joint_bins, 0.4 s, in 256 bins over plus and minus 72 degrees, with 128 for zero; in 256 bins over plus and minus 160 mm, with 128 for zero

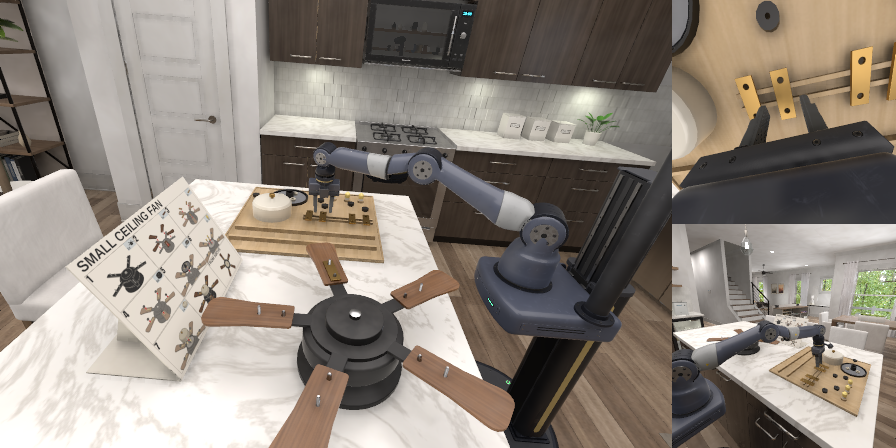R joints 23 78 12 -8 87 62, 694 -300 59, 0 -14 -99, -100 -9 1, 46. Torso joints 560. Base. Camera 639 844 614, 0 -88 -47, -100 -4 7

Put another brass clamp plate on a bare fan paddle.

129 132 122 128 130 133 106 128 128 128 128
